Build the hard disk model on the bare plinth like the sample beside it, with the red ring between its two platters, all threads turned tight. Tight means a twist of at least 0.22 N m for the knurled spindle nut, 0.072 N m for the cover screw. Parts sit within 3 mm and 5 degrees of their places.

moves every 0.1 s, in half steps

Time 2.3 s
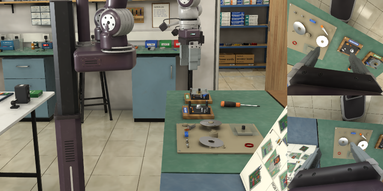C513 R541550578501600499481501598094e501440601 L555562669499600500481499598094e510455687

R498498502 L498498502
B500498496
B501492486
B501483473
B501475460
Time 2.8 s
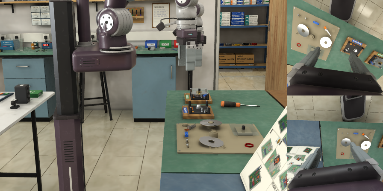C513 R537550570500600499487501599094e500440595 L557562660499600500486500599094e512455681

B501468449
B501463439
B500458430
B500455425
B500454424
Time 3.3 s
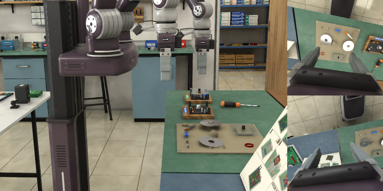C513 R516550530500600499511501599094e487440566 L556562612499600501511499599094e518455647

B500454425
B500456428
B501460434
B501465442
B501471452
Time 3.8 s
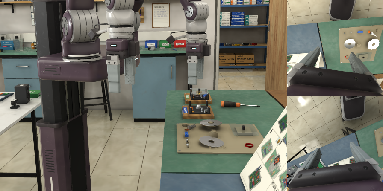C513 R485550496500600500535500594094e465440539 L544562567500600501535499594094e516455609

B501479465
B501487478
hold
hold
B500500500
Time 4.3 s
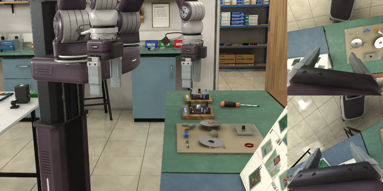C513 R477550491500600499540501592094e458440532 L541562558500600501540499592094e514455598

R500502503 L498502501
R496512498e500512497 L496510498e499514498
R496522498e500524500 L496522498e500524500
R497532502e498536501 L498532501e500534500
R499540506e500542497 L499542506e502540499
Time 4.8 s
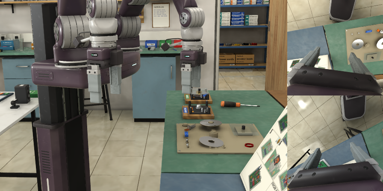C513 R477556490500600499540500592094e458444531 L540568557500600501540499592094e514459597

R499550506e504546492 L500552507e502548496
R500546503e503546493 L500546503e500546497
R498544501e500544497 L498542501e499544498
R498542501e500544500 L498540501e500542500
R498540504e500542500 L498540504e500542500
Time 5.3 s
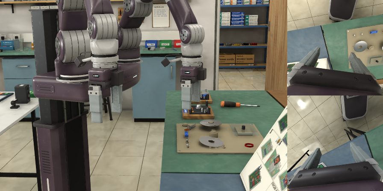C513 R477569490500600499540500592094e458456530 L540581557500600501540499592094e514471597

R501536504e500540503 L498538504e500540500
R501538504e500540500 L500538503e500542500
R500540503e499542498 L500540503e500544500
R498540501e500544500 L500542503e500544500
R498540501e498544501 L500540503e500544500
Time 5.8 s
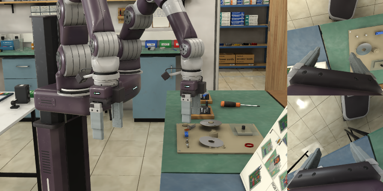C513 R477579490500600499540500592094e458468530 L540591557500600501540499592094e514483597

R498542504e500544500 L500542503e500544500
R498540504e500544500 L500540503e500544500
R500540503e500544500 L500542503e500544500
R500540503e500544500 L498540501e500542500
R500540503e500542500 L497540502e500542500
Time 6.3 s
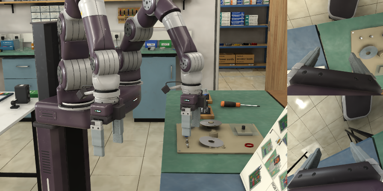C513 R477592491500600499540501592094e458479530 L540604557500600501540499592094e514494597

R500536503e498542501 L500536503e498540501
R500528503e496538508 L500528503e496536505
R500516503e497526507 L500516503e498524504
hold
L500500503
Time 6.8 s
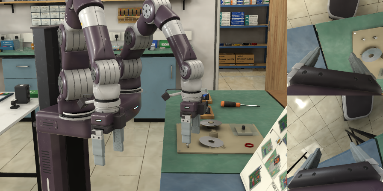C513 R477597491500600499540501592094e458487532 L540609557500600501540499592094e513502598

hold
hold
hold
L505500521500506500500
L514502541500512500500
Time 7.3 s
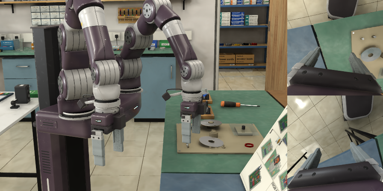C513 R477597491500600499540500592094e458487532 L541609560500600501543499590094e514501598

L526504565500514500500
L535504581500514500500
L535504592500514500500
L537504599502514499500
L540504599502514499500
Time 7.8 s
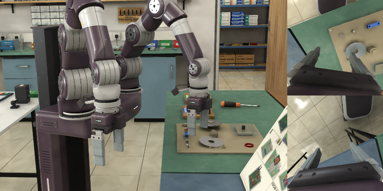C513 R477597491500600499540500592094e458487531 L550611582499600500554500584094e519497609

L540504599502514499500
L540504599502514499500
L538504600502514499500
L538504600502514499500
L541504601502514499500
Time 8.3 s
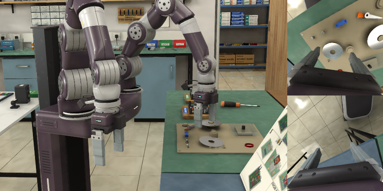C513 R477597491500600499540500592094e458487531 L561612608499600500565501576094e526496623

L538504600502514499500
L538504600502514499500
L538504600502514499500
L539506597503514498500
L536512590503514498500
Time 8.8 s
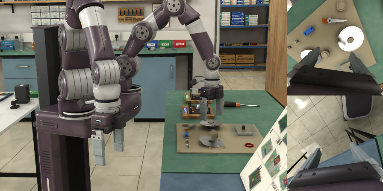C513 R477597491500600499540500592094e458487531 L571614633500600499574501567094e532497637

L532522580503514500500
L521530554503514500500
L511532529502514499500
R497500500 L502520510
hold
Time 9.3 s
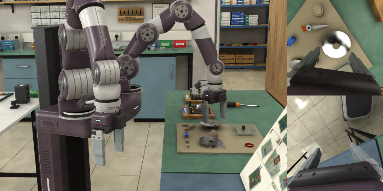C513 R477597491500600499540501592094e458487531 L575621643499600500581501559094e539503644

hold
L498498501
hold
hold
L498498501
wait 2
L500506497500506500500
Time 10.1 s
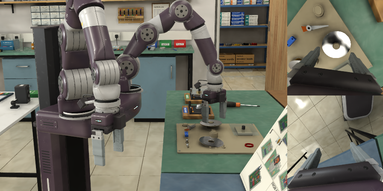C513 R477597491500600499540501592094e458487531 L575620643499600500581500559094e539503644

L501516492500510500500
L500520493500512500500
L499518496502510499500
L499512498
L498504501499502498500
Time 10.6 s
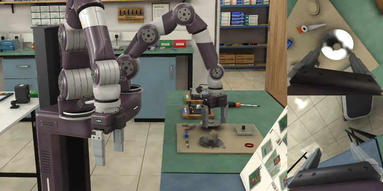C513 R477597491500600499540501592094e458487531 L575625642499600501585500552094e542506642

L497500507
L494498512
hold
hold
hold
L498498501500500500496
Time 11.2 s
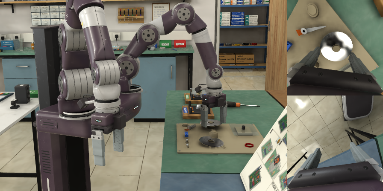C513 R477597491500600499540501592094e458487531 L574625643500600500585500552094e541506643

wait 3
L497500500500500500496
hold
L498498501
hold
hold
L498484501
